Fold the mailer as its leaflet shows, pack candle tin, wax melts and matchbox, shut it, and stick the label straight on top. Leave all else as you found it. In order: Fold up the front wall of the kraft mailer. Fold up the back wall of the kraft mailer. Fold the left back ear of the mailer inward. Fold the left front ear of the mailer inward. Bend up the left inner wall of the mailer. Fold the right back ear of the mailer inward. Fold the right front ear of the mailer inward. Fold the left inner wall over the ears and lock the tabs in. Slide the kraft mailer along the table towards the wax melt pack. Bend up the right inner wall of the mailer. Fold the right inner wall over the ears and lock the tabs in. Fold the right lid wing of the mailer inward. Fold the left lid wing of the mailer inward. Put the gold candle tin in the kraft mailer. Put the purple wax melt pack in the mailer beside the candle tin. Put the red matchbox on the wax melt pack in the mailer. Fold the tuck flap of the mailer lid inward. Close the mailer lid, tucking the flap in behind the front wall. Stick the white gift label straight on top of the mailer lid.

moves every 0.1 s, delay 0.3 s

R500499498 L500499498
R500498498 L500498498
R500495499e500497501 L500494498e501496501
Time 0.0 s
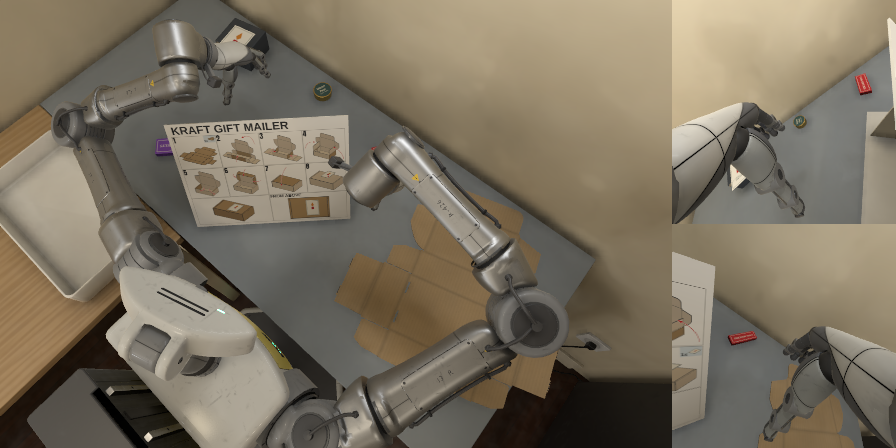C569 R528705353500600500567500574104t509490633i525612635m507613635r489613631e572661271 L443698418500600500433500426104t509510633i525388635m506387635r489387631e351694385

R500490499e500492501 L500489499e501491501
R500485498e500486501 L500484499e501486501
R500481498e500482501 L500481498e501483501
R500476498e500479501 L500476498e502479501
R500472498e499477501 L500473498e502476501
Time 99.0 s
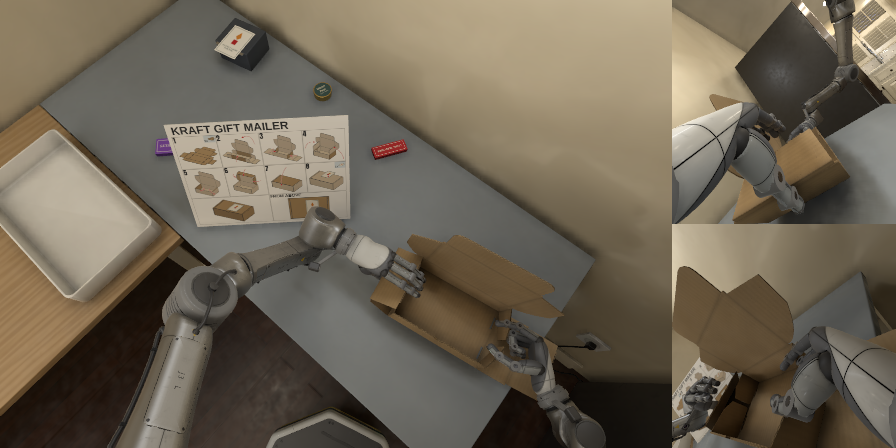C569 R589738272413511548549512586026t514522632i519579636m507549568r489547560e603708142 L534732301563568462442574535101t509508633i525390635m507391635r489391631e439672280

R496506499 L510498493501500500500t500496501i500499500m499500500r500503500
R497506499 L511499493501500501500t500489502i500502500m500502500r500504500
L510500494501500502500t500484503i500505501m500502500
R498506498 L509500495501500502500t500490503i500501500m500501500
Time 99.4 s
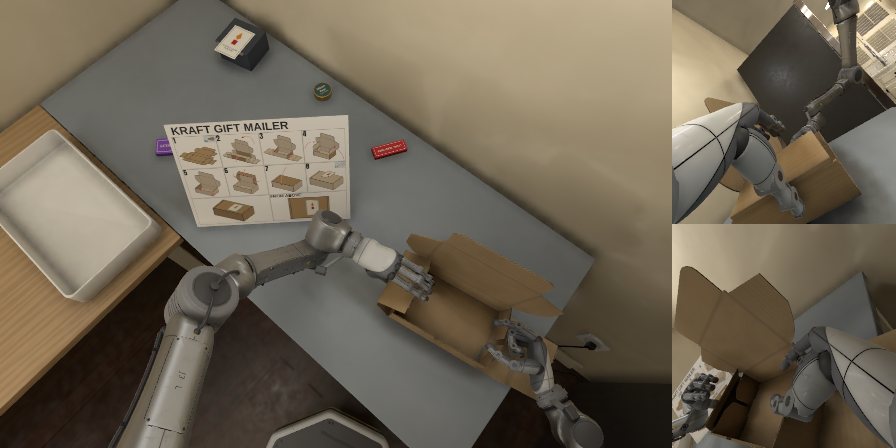C569 R589738272413511548549512586026t514522632i519580636m507548567r489547560e603708143 L538731298565566461444575533104t509511633i525390636m507390635r489389631e440671280

L506501497501500502500t500493502
L503502498501500502500t499497501
L501503499502500503500t499496500
L501503500503500504500t500495501m500501500r500501500
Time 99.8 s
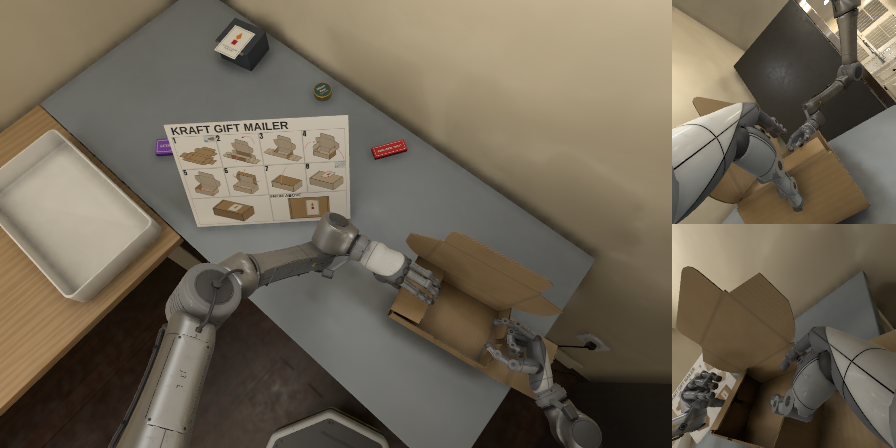C569 R588738272413511548549512586026t514522632i519580636m507548567r489547560e603709143 L542730296563568463442573535092t510503634i524398638m507392635r489393631e441670281

L501503500503500505500t500495501i500496499
L501502500503500506500t499496500r500501500
L500502500504500506500t499497500
L500503500504500505500t499498500
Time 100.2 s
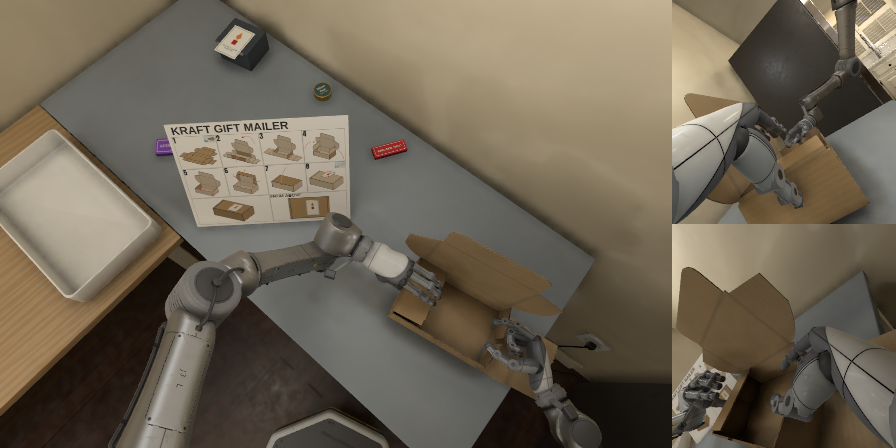C569 R588738272413511548549512586026t514522632i519580636m507548567r489547560e603709143 L543732296560572465438569537092t510502635i524397637m506392635r489393631e441668282

L500503500503500505500t499498500m500501500r500501500
L500502500503500506500t499497500i500499500
L500502501504500506500t499496500m500501500
L499503501504500506500t499495500i500501500m500502500r500501500
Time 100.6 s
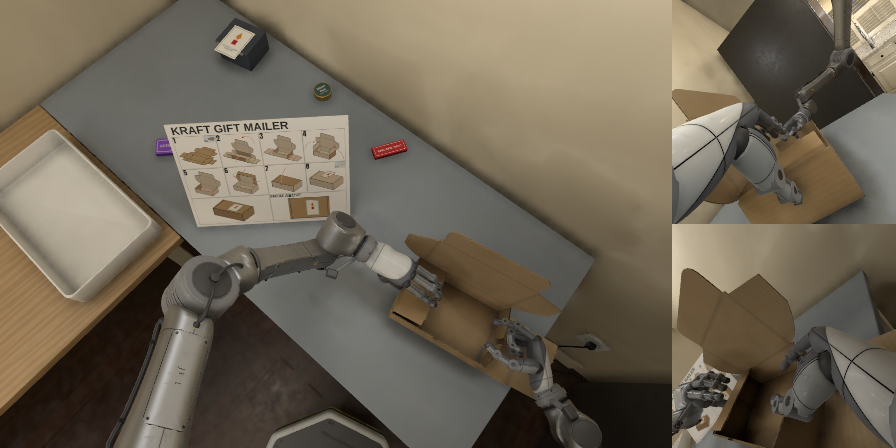C569 R588738272413511548549512586026t514522632i519580636m507548568r489547560e603709143 L543733296554578469433562540089t510500635i524395637m506392635r489394631e441665283

L499503500503500505500t499505499i500496499m500503500r500503500
L500502500503500505500t500503498i500499498m500506500r500506500
L500502500503500506500t500500499i500503499m500508500r500509500
L500502500504500507500t501493499i500508499m500510500r500510500
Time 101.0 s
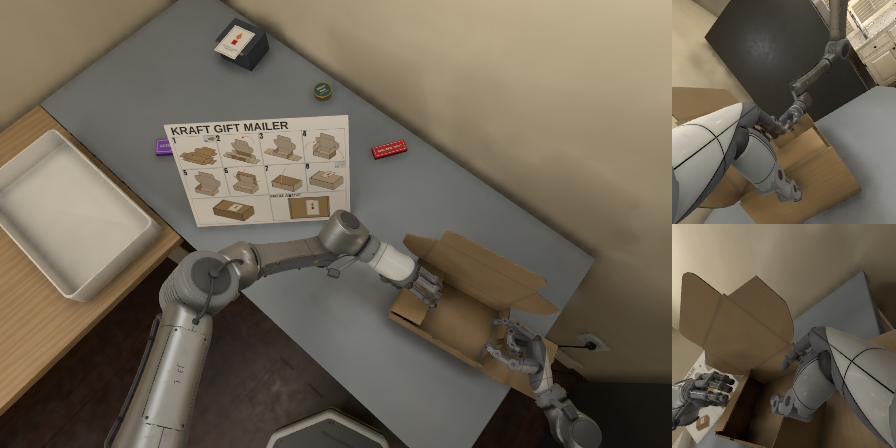C569 R588738272413511548549512586026t514522632i519580636m507548568r489547560e603709143 L542735297547584472428554543085t511496635i524395637m506394635r489395631e442662285

L503503499508500512500t502491500i501509500m500511500r500511500
L504505497510501517500t502490500i501510500m500511500r500511500
L504503498508500513500t502490500i500510500m500511500r500505500
Lt501492500i500511500m500505500r500505500
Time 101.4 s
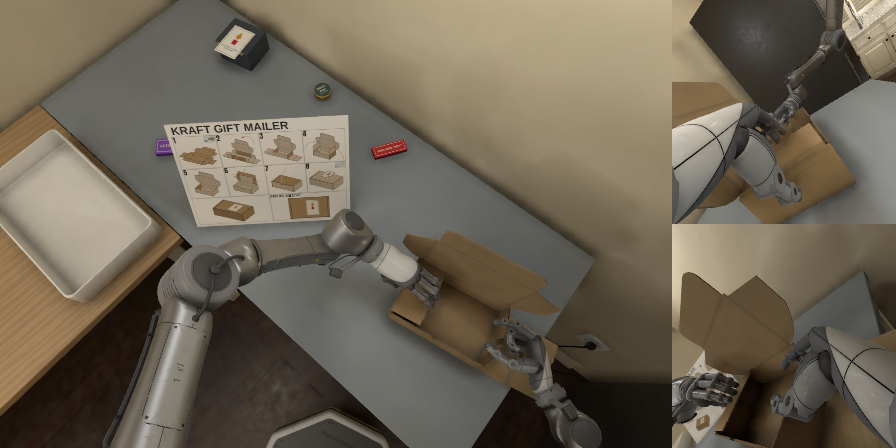C569 R588738272413511548549512586026t514522632i519580636m507548568r489547560e603709143 L542736297540589476423546545079t511496634i524398636m506403635r489405631e442658286

Lt500501500i500505500m500501500r500501500
Lt500495500i499500500m500500499
Lt500495500i500497500
Lt500492499i500501499m500504499r500503500
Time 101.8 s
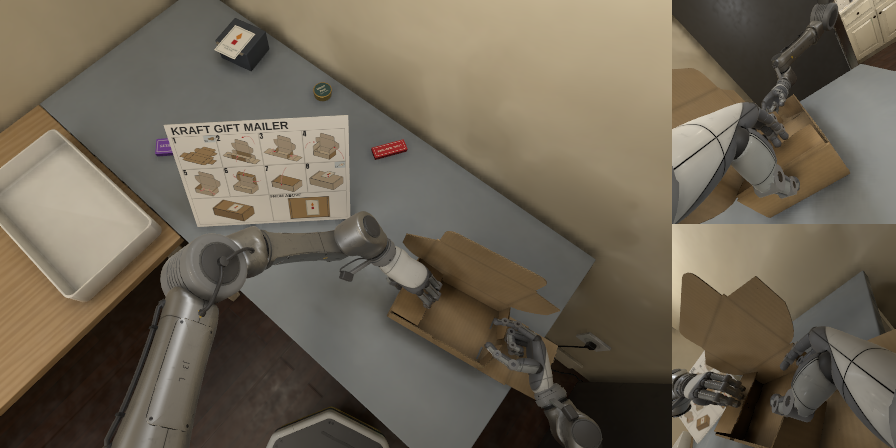C569 R588738272413511548549512586026t514522632i519580636m507548568r489547560e603709143 L543738297524596486417528549057t513486634i525411636m506414636r489414631e447650288

L500500499t500492499m500504500
L499504500500501500500t500493499i500503500m500504500r500503500
L497508500499501499500t500493499i500502500m500503500r500503500
L496509501497501496500t500493499i500502500m500503500
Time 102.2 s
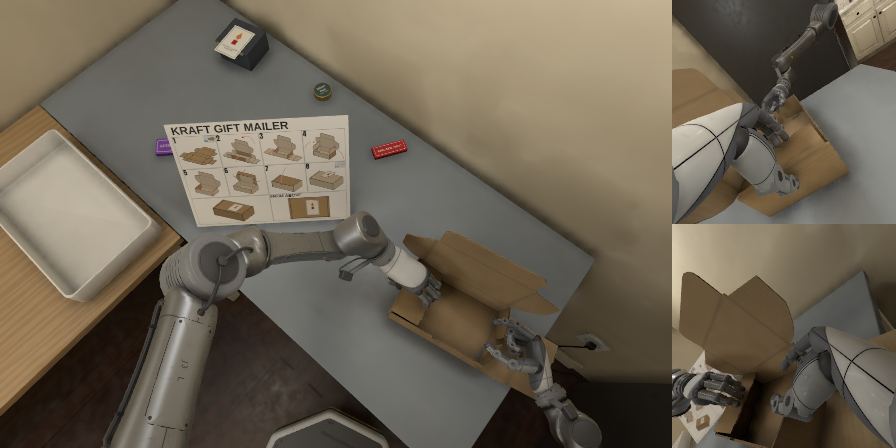C569 R588738272413511548549512586026t514522632i519580636m507548568r489547560e603709143 L542738297524596486417528549055t513484634i525412636m506415635r489415631e447650288

L496509502496500493500t500494500i500502500m500503500r500502500
L496508502496500493500t500495500i500502500m500504500r500502500
L497507502497500495500t499495500i500502500m500504500r500502500
L498505501498500497500t499495500i500502500m500505500r500502500
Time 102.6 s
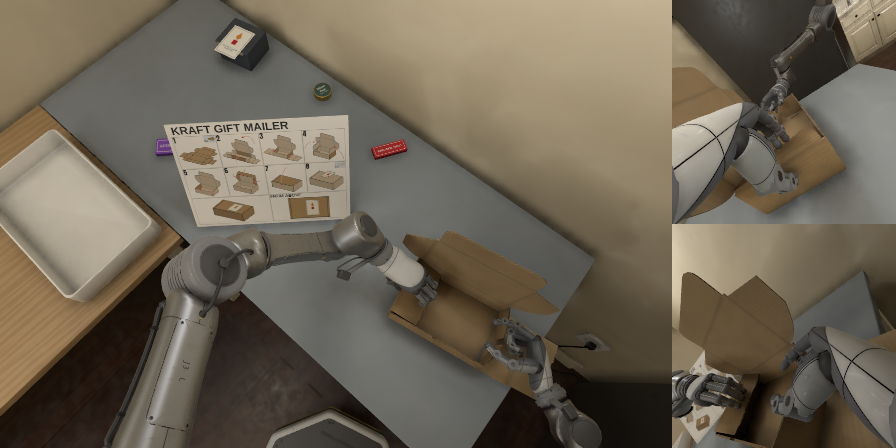C569 R588738272413511548549512586026t514522632i519580636m507548568r489547560e603709143 L541740297526595484419531549047t514480633i525415635m506418635r489420631e447653287

Lt499496500i500503500r500503500
Lt499496499i500503500m500504499
Lt499496499m500504499r500503500
Lt499498500
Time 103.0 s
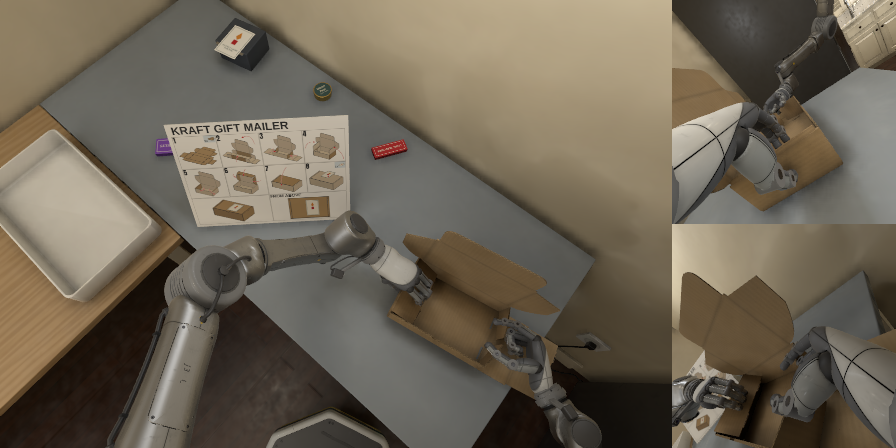C569 R588738272413511548549512586026t514522632i519580636m507548568r489547560e603709143 L541742298533592480421539548042t514477634i525417635m506420635r489422631e445659286

Lt498499500i500499500
Lt499500500i500498500m500501500
L500502500t499499500i500499500r499500500
L499504500499500499500i500501500m500499500r500499500
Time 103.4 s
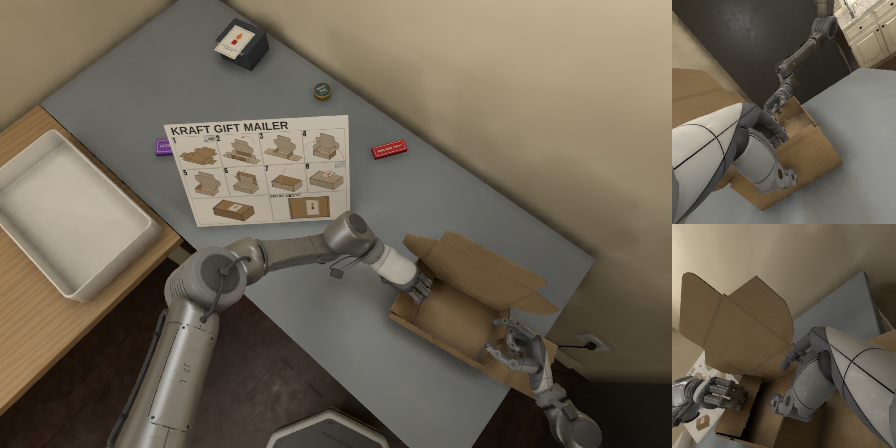C569 R588738272413511548549512586026t514522632i519580636m507548568r489547560e603709143 L540743298534592480421539548038t514476633i525420635m506423635r489425632e445659285

L498506501t500501500i500503500r500498500
L498506501500500500500t500500501i500501500r500501500
L499505501t500492499i500502500m500503500
L499502501t501484497i500506499m500505499r500503499
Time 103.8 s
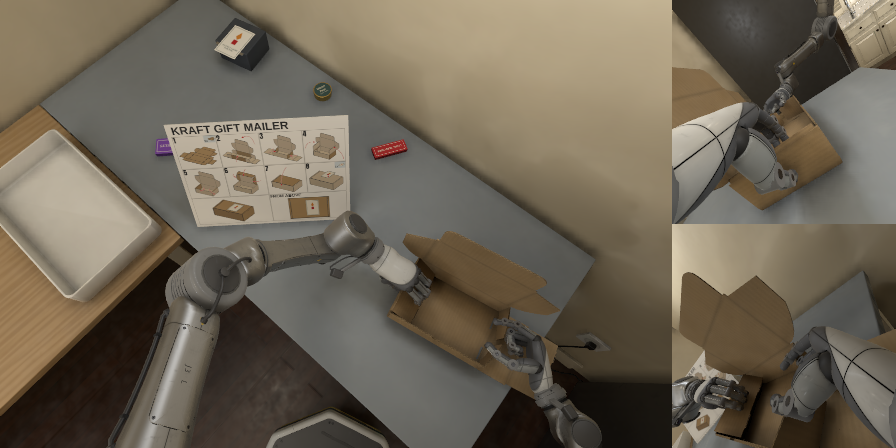C569 R588738272413511548549512586026t514522632i519580636m507549568r489547560e603709143 L540743298534592479422540548039t514477634i525419635m506423635r488425632e445660285

Lt501481495i499508498m500506498r500503499
Lt500489497i499504499m500504499r500503499
Lt499494499i500502500m500503500r500501500
Lt499499500i500499501
